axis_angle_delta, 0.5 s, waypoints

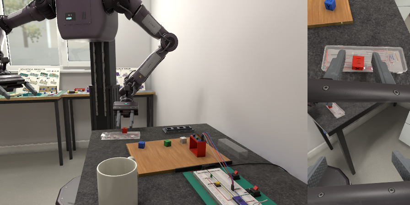R 357 -150 918, 13 84 -53, 99 -17 -1, 110. L 280 311 789, 75 24 -61, 30 -95 0, 44. Base. Camera 1081 678 1052, -94 -28 -18, -28 96 0

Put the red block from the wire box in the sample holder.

right position: 0.0 0.0 0.0; rotation: -0.02 -0.99 0.10 0.1
left position: 0.0 0.0 -0.6; rotation: -0.17 0.95 -0.27 0.1; gripper: 0.4
base: 0.0 0.0 0.0
